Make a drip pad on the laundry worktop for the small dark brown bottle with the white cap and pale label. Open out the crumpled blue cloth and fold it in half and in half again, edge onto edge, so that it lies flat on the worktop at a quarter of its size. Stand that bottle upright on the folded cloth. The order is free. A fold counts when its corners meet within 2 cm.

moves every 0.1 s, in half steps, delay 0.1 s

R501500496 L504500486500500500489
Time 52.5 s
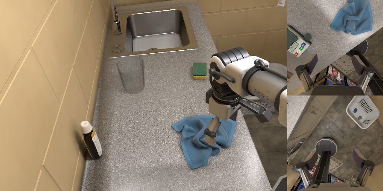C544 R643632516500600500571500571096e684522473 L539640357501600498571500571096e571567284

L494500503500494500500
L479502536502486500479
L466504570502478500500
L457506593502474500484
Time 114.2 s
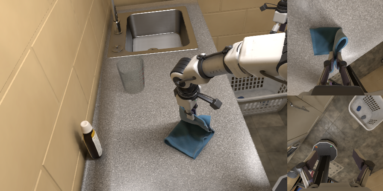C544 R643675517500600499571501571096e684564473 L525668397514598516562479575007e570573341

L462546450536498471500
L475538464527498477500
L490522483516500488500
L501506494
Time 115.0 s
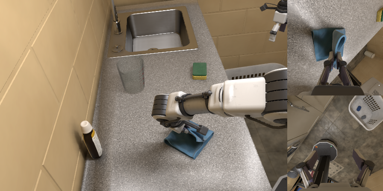C544 R643675516500600499571501571096e684564473 L519675389530588537556453568006e561588330

hold
hold
hold
hold
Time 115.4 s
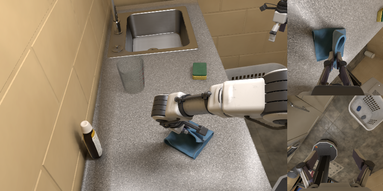C544 R643675516500600499571501571096e684564473 L519675389530588537556453568006e561588330

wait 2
L499502494514500488500
L497504492530500476500
L496508487541500467500
L494508487541500467500
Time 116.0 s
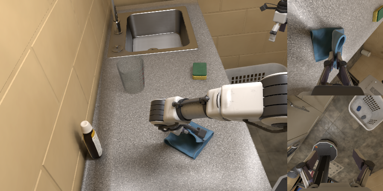C544 R643675517500600499571501571096e684564473 L519675389536583543553444564006e559592329

L495504489527500477500
hold
hold
hold
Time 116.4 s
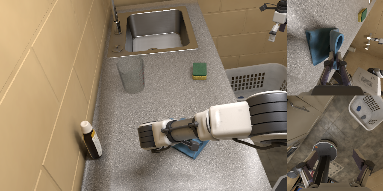C544 R643675516500600499571501571096e684564473 L517676388547567557543426551006e556600328

hold
hold
L495526489
L490548483
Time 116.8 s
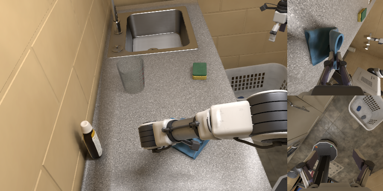C544 R643675516500600499571501571096e684564473 L517676388547567557543426551006e556600328

L489562478
L489554480
L492548483
L494542487
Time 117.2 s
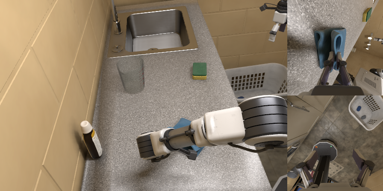C544 R643675516500600499571501571096e684564473 L515686385548567557543426551006e553607331

L495528489
L499512494
hold
hold
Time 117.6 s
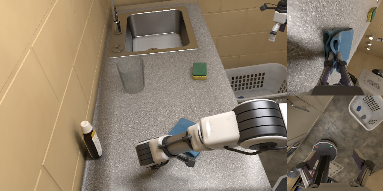C544 R643675516500600499571501571096e684564473 L514691384548567557543426551006e552611333

hold
hold
L502500498
hold
hold
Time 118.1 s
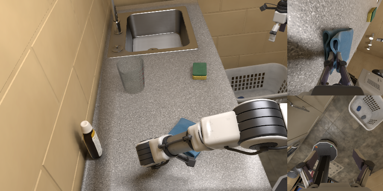C544 R643675516500600499571501571096e684564473 L514691384547567557543426551006e552610332

hold
L503500496500498500512
L501496494500498500516
L489480480
L478464467498500502511
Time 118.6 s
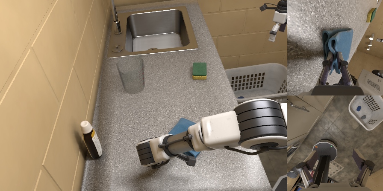C544 R643675516500600499571501571096e684564473 L514691384547567557543426552020e552610332

L475452464484500512500
L483448474468502526510
L499452494455500536500
L513456510448500543511
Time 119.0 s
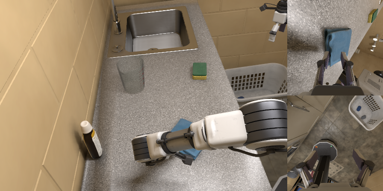C544 R643675516500600499571501571096e684564473 L510683379542575551548434558039e554604328

L525464524445500545500
L528468530445500545508
L530474530450500542500
L527476528455500536500
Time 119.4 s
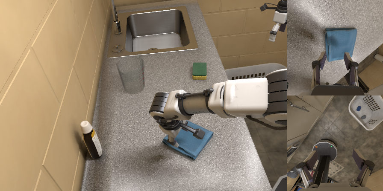C544 R643675516500600499571501571096e684564473 L514676383517596521561473574057e562586330

L518486515472500525500
L508494503488500511500
hold
hold
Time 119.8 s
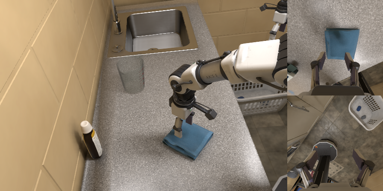C544 R643675517500600499571501571096e684564473 L517672388499600500563500577057e568576340

hold
hold
hold
L503502496
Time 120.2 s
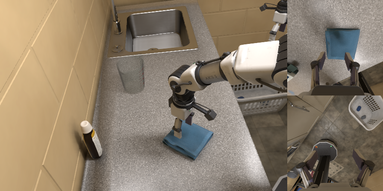C544 R643675516500600499571501571096e684564473 L517672387500600501564500577057e568576340

L503502496
hold
hold
hold
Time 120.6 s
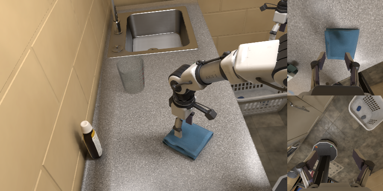C544 R643675516500600499571501571096e684564473 L517672388500600501564500577057e568576340

L480494495513498510505
L458486494527492522513
L435478491538482533500
L419474487537472541509
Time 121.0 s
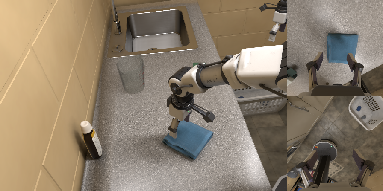C544 R643675517500600499571501571096e684564473 L512671388491599511561497579070e568576335

L411474486528464544500
L411478488520460545509
L411482490516462545500
L411486490514464542506
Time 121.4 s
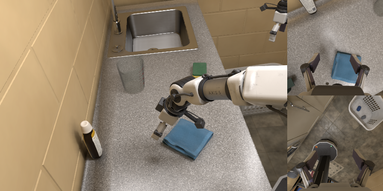C544 R643675516500600499571501571096e684564473 L496666386461589522543496590087e568579324

L411490488513466538500
L411494488511468536500
L411498488507470537500
L411502488503472539500
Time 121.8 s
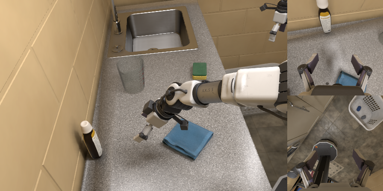C544 R643675516500600499571501571096e684564473 L479664385437575518523497597092e565581328

L409506488501474540500
L413508488500476542500
L427510490501480538500
L447508491502486533500
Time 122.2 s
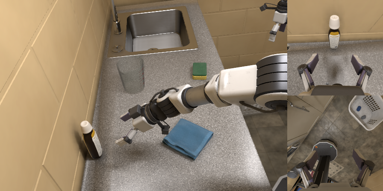C544 R643675516500600499571501571096e684564473 L462665383418557506507500600092e561587339

L471504494501492520500
hold
hold
hold
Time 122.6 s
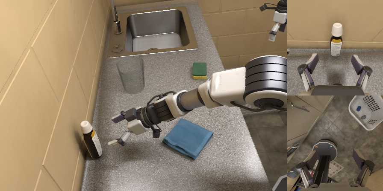C544 R643675516500600499571501571096e684564473 L456666383412547502503500600092e558592345

hold
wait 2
L499504492
hold
hold
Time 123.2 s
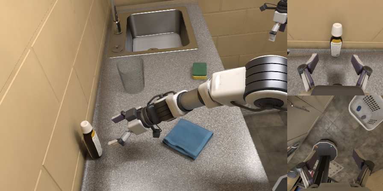C544 R643675516500600499571501571096e684564473 L456666383412547502503500600092e558593345

hold
L475514495500500500497
L448528495500500500495
L426540496
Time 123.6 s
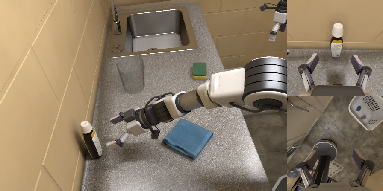C544 R643674516500600499571501571096e684564473 L453667383412547502503500600088e558594346

L426542496500500500493
L436536497500500500500
L452528498500500500492
L462522497
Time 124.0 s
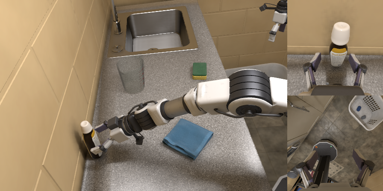C544 R643675516500600499571501571096e684564473 L439675383412548502502500600077e553608354

L468518498500500500471
L480514497
hold
hold
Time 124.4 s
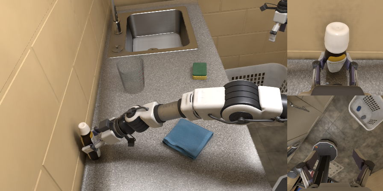C544 R643675516500600499571501571096e684564473 L433677383412548502502500600051e551620359

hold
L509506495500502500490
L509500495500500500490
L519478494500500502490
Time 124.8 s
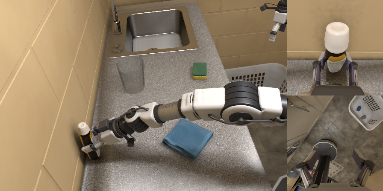C544 R643675516500600499571501571096e684564473 L433677383412548502503500600050e551621359

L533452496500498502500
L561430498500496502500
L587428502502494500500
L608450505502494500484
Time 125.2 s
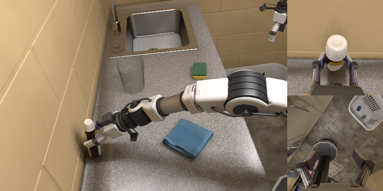C544 R643675516500600499571501571096e684564473 L438668384412547501501500600052e553610357

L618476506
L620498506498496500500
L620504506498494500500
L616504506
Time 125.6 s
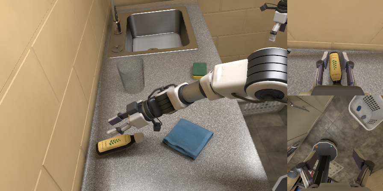C544 R643675516500600499571501571096e684564473 L460663386411546499499500600036e559591349

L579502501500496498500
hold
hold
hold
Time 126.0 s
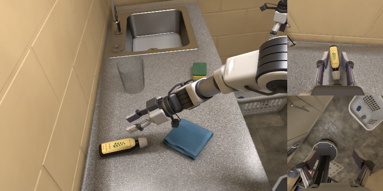C544 R643675516500600499571501571096e684564473 L473662388411546497497499600036e563583346

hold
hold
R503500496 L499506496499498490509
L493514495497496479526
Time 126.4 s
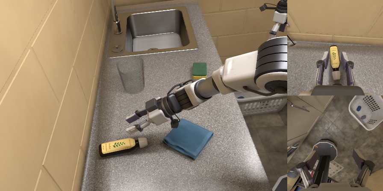C544 R643675516500600499571501571096e684564473 L473663388412547497496500600036e563583347

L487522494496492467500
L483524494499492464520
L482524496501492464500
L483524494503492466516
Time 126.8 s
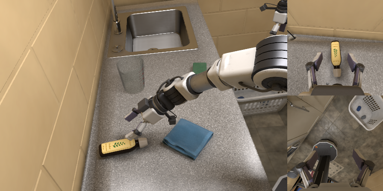C544 R643675516500600499571501571096e684564473 L470667387423564492492503600077e563584350

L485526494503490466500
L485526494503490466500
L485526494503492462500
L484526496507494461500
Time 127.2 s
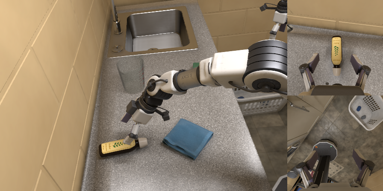C544 R643675516500600499571501571096e684564473 L466671387440579489487504599089e561590355

L488524498511498465500
L494518499512502473500
L501510496508502483500
hold
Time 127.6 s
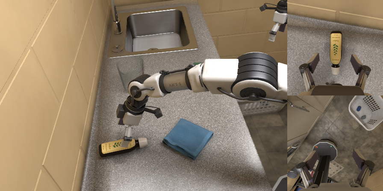C544 R643675516500600499571501571096e684564473 L463675387458591493486501599089e557600359

L505502495
hold
hold
L495536495500500500497
L488568496500500500492
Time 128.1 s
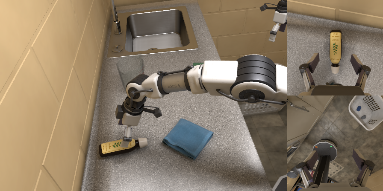C544 R643675516500600499571501571096e684564473 L463675387460591494486500599089e556602359

L488584496
L490570499500500500492
L495554495
L499546494
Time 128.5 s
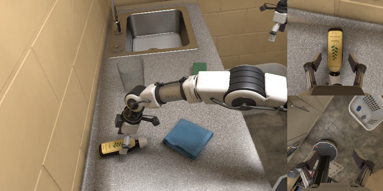C544 R643675516500600499571501571096e684564473 L461688388460592494486500599073e554613363

L503530494
L503514494
hold
L505500493502500502463
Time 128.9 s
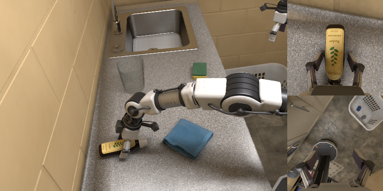C544 R643675516500600499571501571096e684564473 L460694388460592494486500599073e553618364

hold
L505500495
L505502495
hold
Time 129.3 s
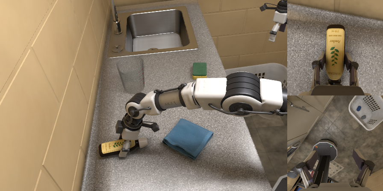C544 R643675516500600499571501571096e684564473 L460694388460591495486500599052e553617364

hold
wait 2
L505494495
L505482495
L509464495
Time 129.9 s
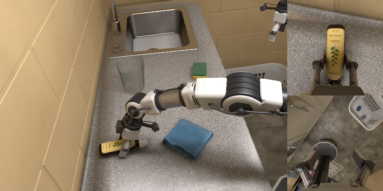C544 R643675516500600499571501571096e684564473 L460694388460591495486500599051e553618364

L515448496
L523436497
L527436498498500500500
L527450498494506497500
